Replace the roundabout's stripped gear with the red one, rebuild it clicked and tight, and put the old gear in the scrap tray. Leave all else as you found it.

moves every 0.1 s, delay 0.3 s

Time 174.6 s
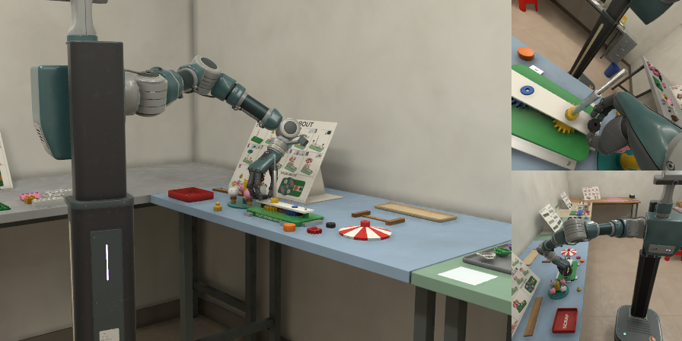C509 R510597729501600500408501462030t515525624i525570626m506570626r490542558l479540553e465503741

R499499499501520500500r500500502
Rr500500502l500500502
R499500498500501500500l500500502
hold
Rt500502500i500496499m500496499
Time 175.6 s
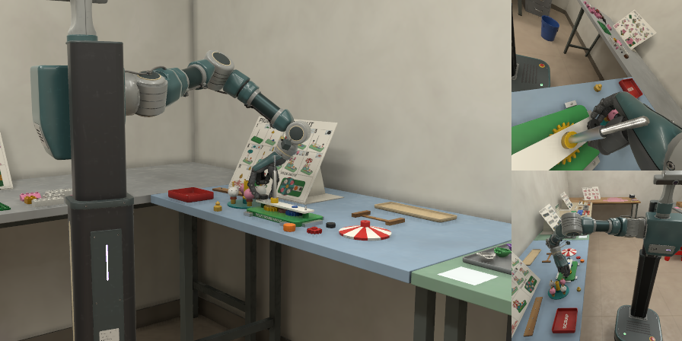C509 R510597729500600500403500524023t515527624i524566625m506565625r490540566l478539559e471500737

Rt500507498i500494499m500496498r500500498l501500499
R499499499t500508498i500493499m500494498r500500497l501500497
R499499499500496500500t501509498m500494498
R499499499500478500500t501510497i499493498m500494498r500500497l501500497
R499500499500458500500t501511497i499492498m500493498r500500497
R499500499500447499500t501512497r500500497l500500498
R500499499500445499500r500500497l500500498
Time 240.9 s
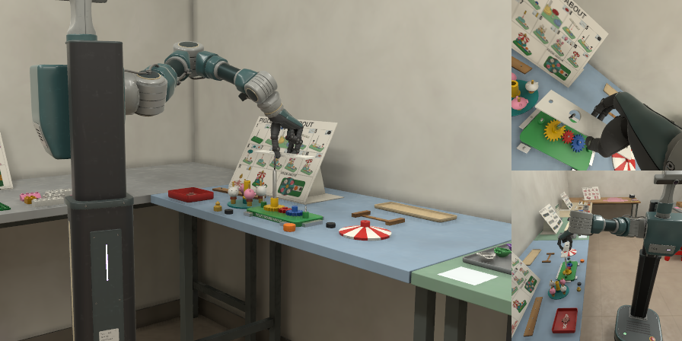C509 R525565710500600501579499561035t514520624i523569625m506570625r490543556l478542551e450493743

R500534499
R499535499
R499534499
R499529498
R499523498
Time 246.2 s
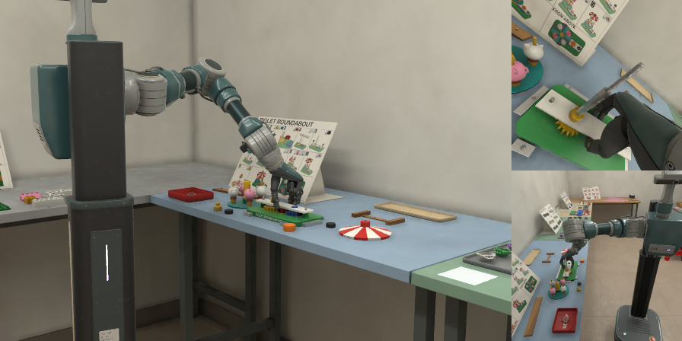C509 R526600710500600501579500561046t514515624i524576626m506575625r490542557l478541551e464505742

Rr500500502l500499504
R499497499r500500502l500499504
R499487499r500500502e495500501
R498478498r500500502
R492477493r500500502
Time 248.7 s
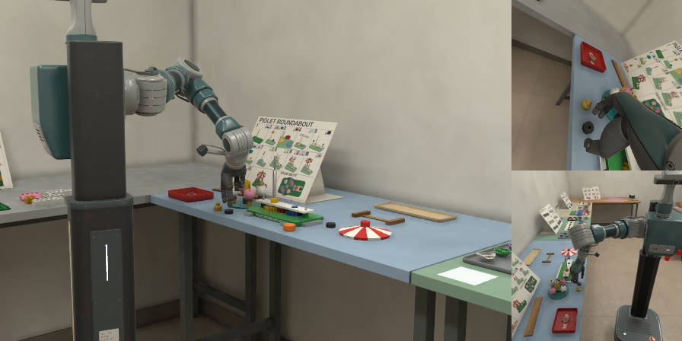C509 R483600723500600500484500599048t515516624i523578626m506578625r490540566l478539559e447504746

R500499499e527472483
Re526473482
Re525476481
Re525478479
R500499499e525480478
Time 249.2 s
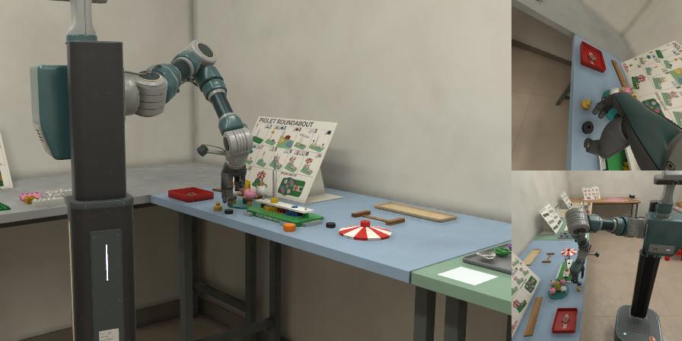C509 R483600723500600500484500599048t515516624i523578626m506578625r490540566l478539559e461489738

Re524482477
R500499499e523484477
Re517490483
hold
hold
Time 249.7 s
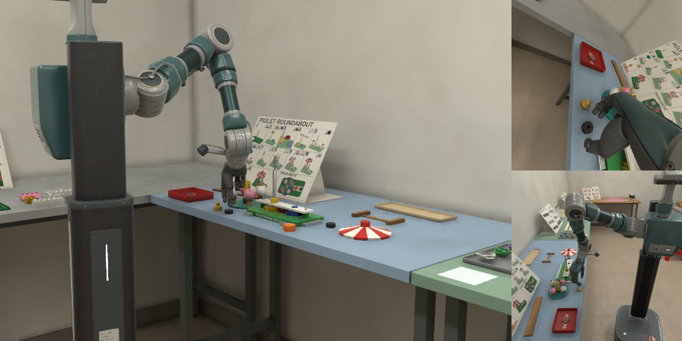C509 R483600723500600500484500599048t515516624i523578626m506578625r490540566l478539559e473478727

R499507500t500501500i500498500m500499500
R499515500t500505500i500495500m500495500
R499519500
R500516499t500502500i500498500m501500500
R499510499t500507499i500496499m500498499r500500499l501501499
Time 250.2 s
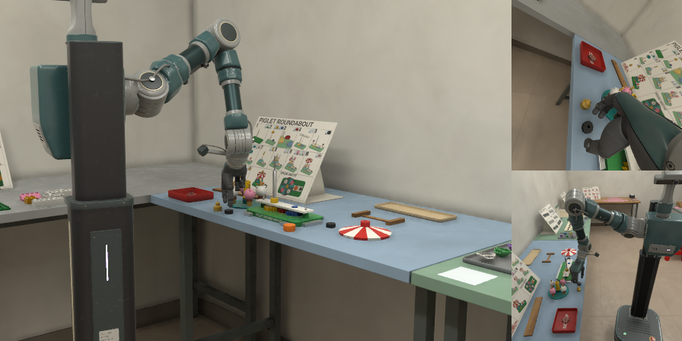C509 R483602723500600500484500599046t515516624i523577626m506578625r490540566l478539559e477480725

R499503499t500502500i500498500m500499500r500501500l501500500
Rt501508499i500495499m500496499r500500499l500500499
Rt502514497i500494499m500493499r500500497l500500497
Rt502516497i499492499l501500497
R499501501t501516497i499493499m500494499r500500497l501501497
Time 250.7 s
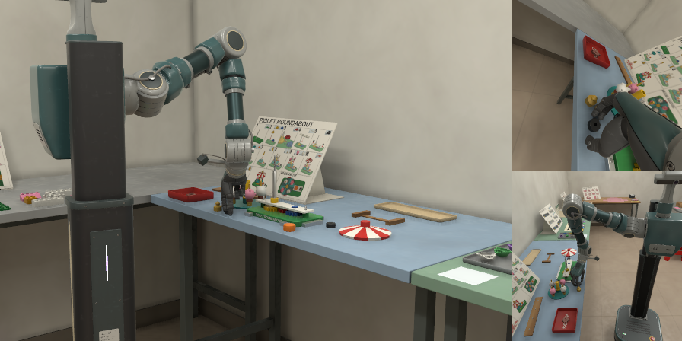C509 R483607723500600500484500599037t514521624i523572625m506573625r490540565l479539559e480483725

R500499499t500510498i499493499m500494499r500500497l501501498
Rl500500498
Rt501511497i499492498m500494498r500500497l500500498
Rt501507498i500495499m500496499l500500498
Rr500501497l500501498
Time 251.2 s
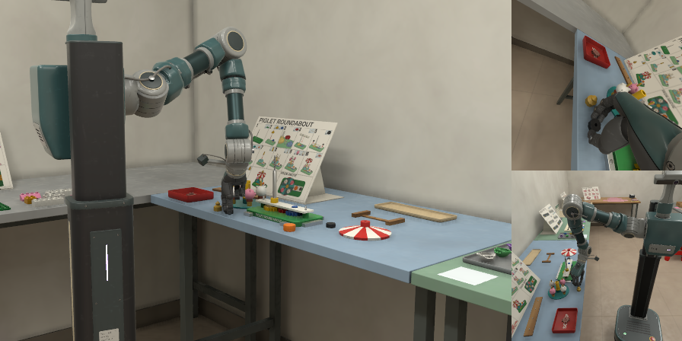C509 R483608723500600500484500599020t515531623i523566625m506567624r490540561l479540555e480483725

Rl500501498
Ri499495499
Rr499501499l500501499
hold
R499498499
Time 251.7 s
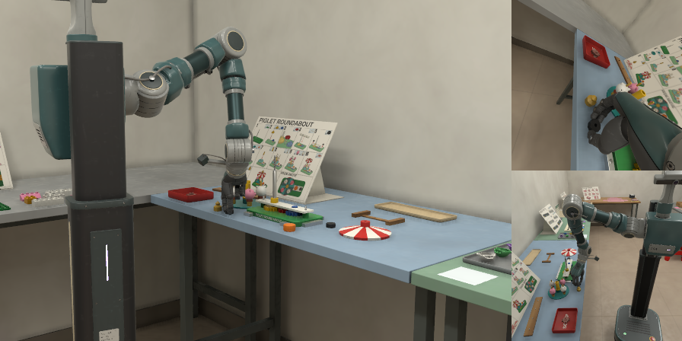C509 R483608723500600500484500599020t515530623i524565625m506566624r490541557l479541552e480483725

R499496499t501508498r500502499
R499489499
R500483498500497500500
R500482499500484500500
R500483500500470500500
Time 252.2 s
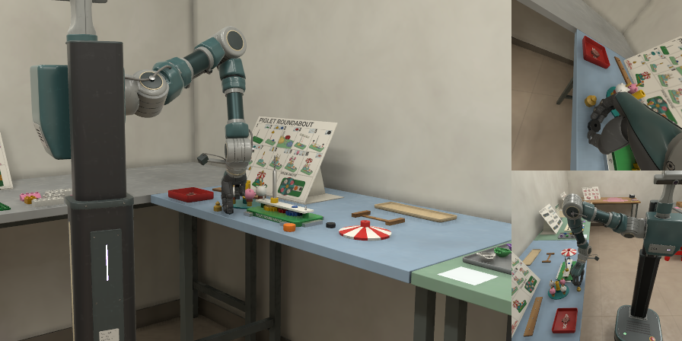C509 R483606723500600500484500599020t515530623i523565625m506566624r490543556l478542551e478482725

R503482500500457499500t502509498i499494499m500496499
R506479500500449499500t502511498m500495499
R509479501499445500500t502513497i499493498m499494498
R513481501499444500500t501514496i499492498
R516485502499444500500t501515496i499490498m500492498
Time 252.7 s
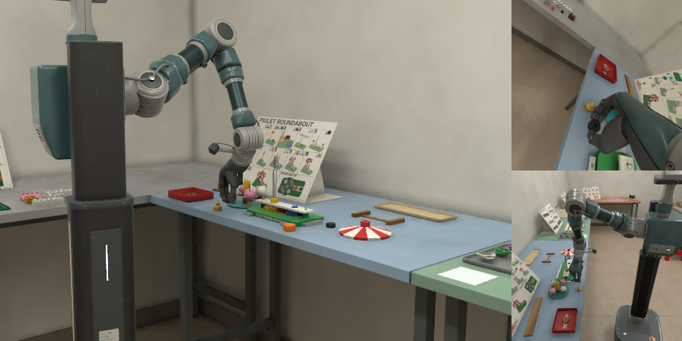C509 R484597724501600501439500579020t516530623i523565625m506566624r490543556l478542551e470476728

R519488503499444500500
R520491503499444500500
R521493503500444500500
R521496503500444499500
R522498504500444499500
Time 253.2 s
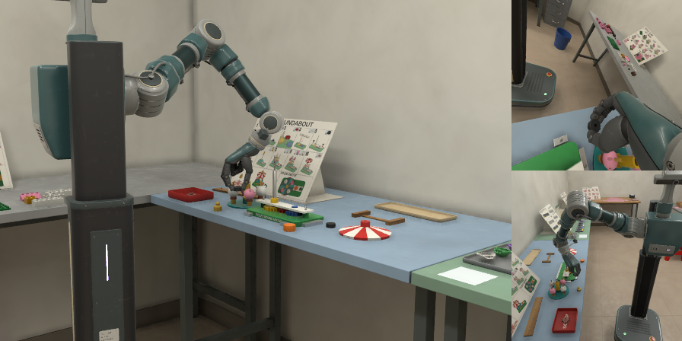C509 R492588725500600500401500489019t516530624i524564626m506565625r490543556l478542551e462480734

R522501504499445499500e484507509
R521503503499445499500
R519507503500447499500
R515510502500452499500
R508511501500467499500
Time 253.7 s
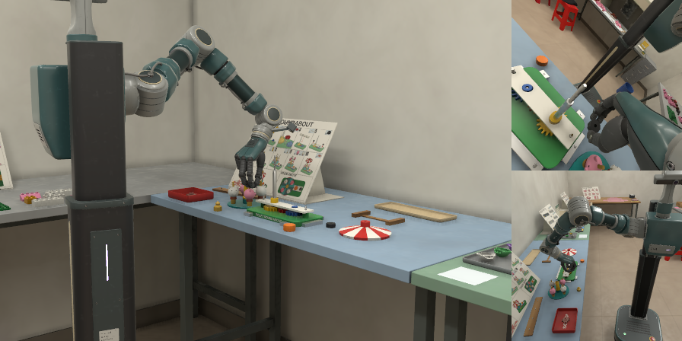C509 R504588728500600500457500409019t516530624i524564626m506565625r490543556l478542551e453482739

R503509499500482499500
R500505498500492500500t502513496i499494498m499494498
Rt501510497i499495498m499495498
hold
R500500499
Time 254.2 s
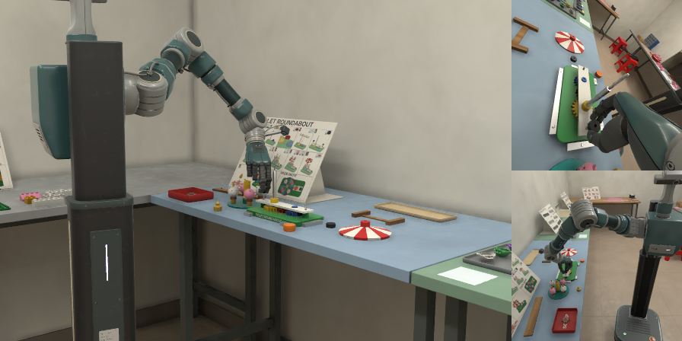C509 R509592729500600500520500402019t516530624i524564626m506565625r490543556l478542551e446484741

R500500499t501511497m500496498
hold
R500502499
R501505499
R501507499
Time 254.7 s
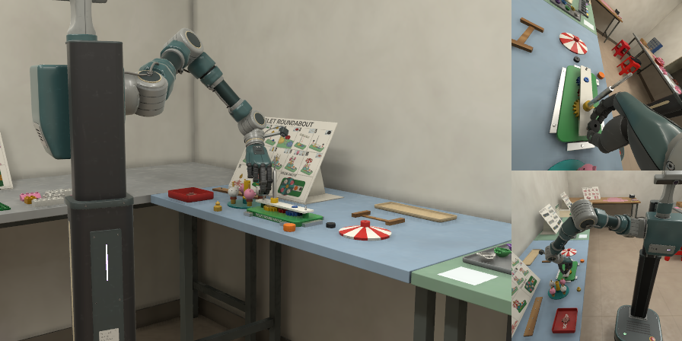C509 R510593729500600500520500402020t516530624i523564625m506565625r490543556l478542551e446484741

R500507499
R499504499
hold
hold
R499502499
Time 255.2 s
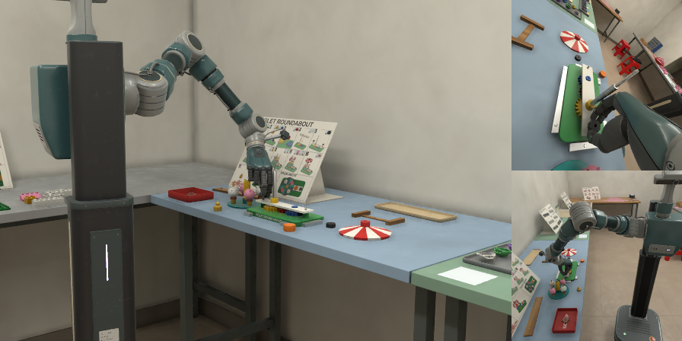C509 R510596729500600500520500402020t516530624i524564625m506565625r490543556l478542551e448486742

R498504499
R498504499500503500500
R498502499500507500500t500512496i499493498m500495499
R499502499500515500500t500514496i499492498m500494499
R499502498501524500500t501515495i499491497m500493498
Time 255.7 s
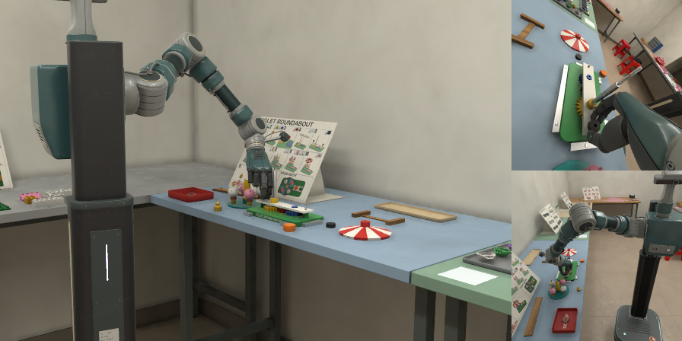C509 R510597729500600500519500402020t516530624i524564625m506565624r490543556l478542551e448487742

R499502498501537501500
R499502498501547501500
R499502499501552501500i498492498
R499501499501553501500e540508485
R499502499501553501500
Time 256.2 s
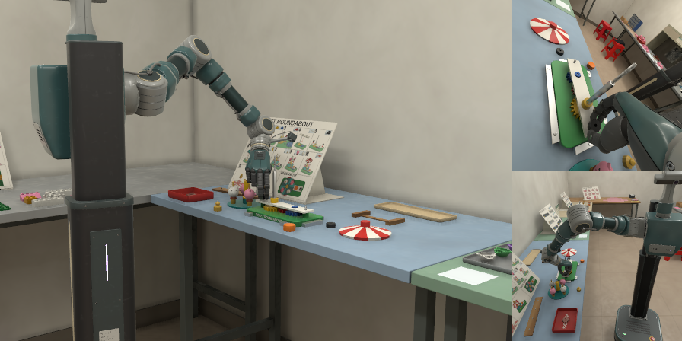C509 R510597729501600500475500403019t516530624i524564625m506565625r490543556l478542551e458491740

R499502499501553501500
R499501499501554501500
R499501499501554501500
R499501500501553500500
R499501500501550500500
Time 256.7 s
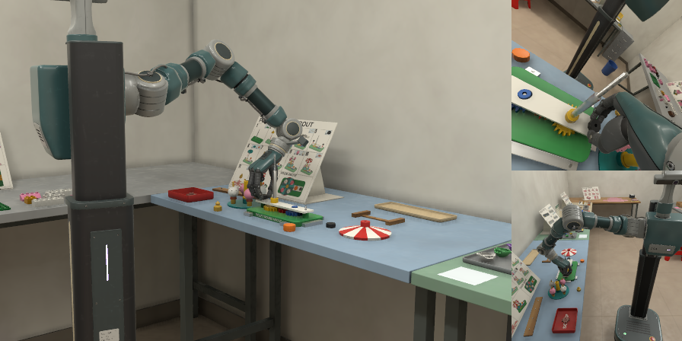C509 R510597728500600500407500464019t516531623i524564625m506565625r490543556l478542551e474493733

R499501500501532500500
hold
R500501500500502500500
R500501500500501500500
hold
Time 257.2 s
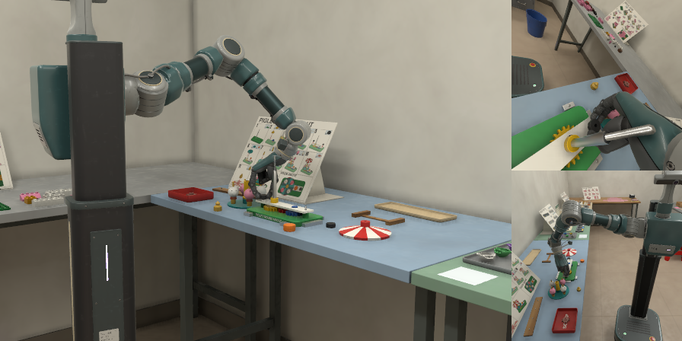C509 R510597728500600500408500538019t516530623i524564625m506565625r490543556l478542551e479490729

Rt501511497i499494498m500495498
R500500501501499499500t500504499i500498499m500498499
R501499501500497499500t500499500i500501500m500501500
R501499501500494500500t500499500i500501500m500501500
R500499501500488500500t500498500i499501500m500502500
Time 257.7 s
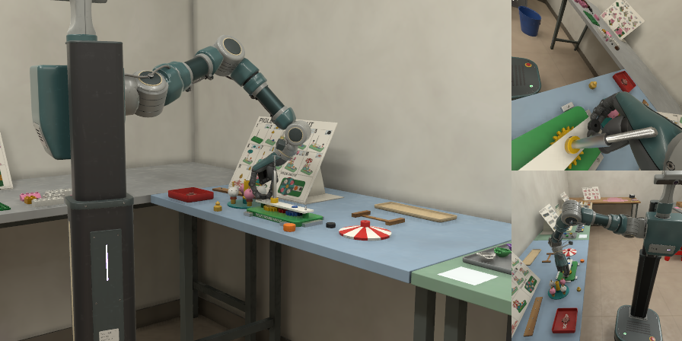C509 R510597728500600500408500539019t516530624i524564625m506565625r490543556l478542551e479490729

R499499500500473500500t499498500i499501500m500502500
R499499499500459499500i500501500
R499500499500452499500t500499500
R499500499500451500500
R499499499500451500500t500499500i500501500r500499502l500499501
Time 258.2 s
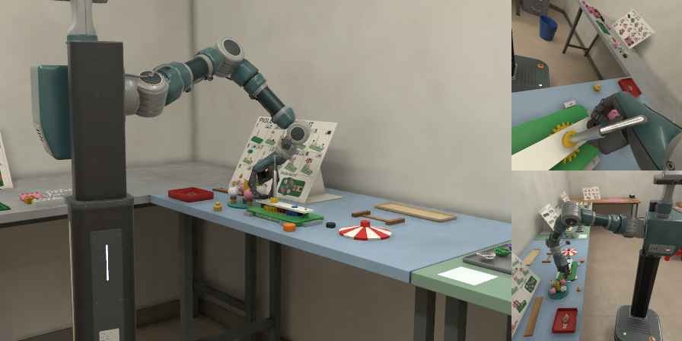C509 R510597729500600500401500510025t516528624i523568625m506568625r490543556l478542551e477492731

R499499499499451500500r500498504l500499503e477502513
R498499499499451499500t499498500l500499504
R498499499500451499500i500501500m500501500r500500504
R498499499500451499500t499498501r500500504
R499499499499453499500l500500502e470493508
